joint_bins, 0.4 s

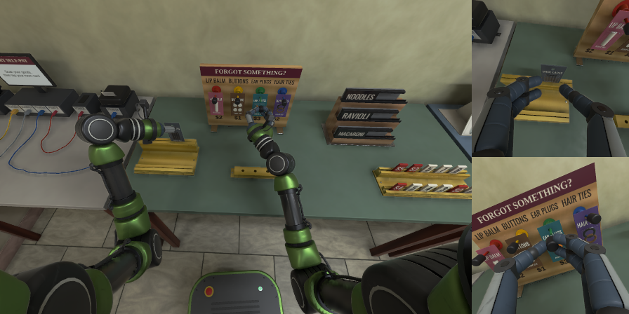R joints -10 1 116 52 -27 57, 673 -121 211, 99 -13 -2, -13 -96 -26, 8, tips 0 -13 144, 12 12 146, -12 13 146. L joints 14 18 126 55 -105 89, 604 228 203, 71 -7 -71, -9 -100 0, 27, tips 0 23 145, 12 -21 146, -12 -21 146. Torso joints 506. Base. Head -3 54. Camera 106 -3 703, 59 -3 -81, -5 -100 0

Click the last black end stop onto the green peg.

129 140 114 127 131 128 0 128 128 128 128 128 128 128 128 128 128 128 128 128 128 128 54 128 128 128 128 128 128 128 128 128 128 128 128 128 128 128
